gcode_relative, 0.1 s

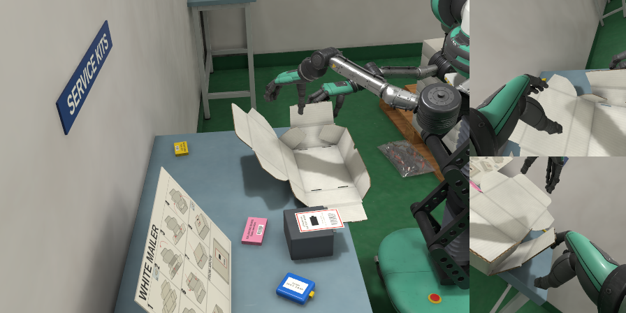R 480 -111 937, 51 11 -86, 84 17 52, 80, tips 15 -1 124, 24 94 125, 6 94 125, -10 40 66, -22 39 59. L 606 54 1073, 17 -3 -98, -72 68 -15, 90, tips 15 6 124, 21 -99 126, 4 -100 125, -13 -99 122, -28 -99 105. Base. Camera 710 1475 1830, 4 -83 -55, -100 0 -7

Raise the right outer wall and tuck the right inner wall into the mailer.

T2 G91 G1 X17.8 Y-1.3 Z4.9 A-1.2 B-0.8 C5.6 S90.3
